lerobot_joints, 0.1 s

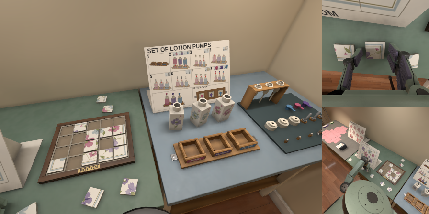R joints -117 97 83 107 81 95 2, 446 426 31, 0 -1 -100, 13 -99 1, 62. Torso joints 598. Base. Camera 237 -19 513, 72 -17 -68, -23 -97 0
{"j1.pos": -116.7, "j2.pos": 96.7, "j3.pos": 83.2, "j4.pos": 106.6, "j5.pos": 81.1, "j6.pos": 94.5, "j7.pos": 1.9, "grip.pos": 51, "t1.pos": 597.7, "forward.pos": 0.0, "left.pos": 0.0, "turn_left.pos": 0.0}

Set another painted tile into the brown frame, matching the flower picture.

{"j1.pos": -116.7, "j2.pos": 96.3, "j3.pos": 83.8, "j4.pos": 106.8, "j5.pos": 81.8, "j6.pos": 94.0, "j7.pos": 1.8, "grip.pos": 51, "t1.pos": 597.7, "forward.pos": 0.0, "left.pos": 0.1, "turn_left.pos": 0.0}
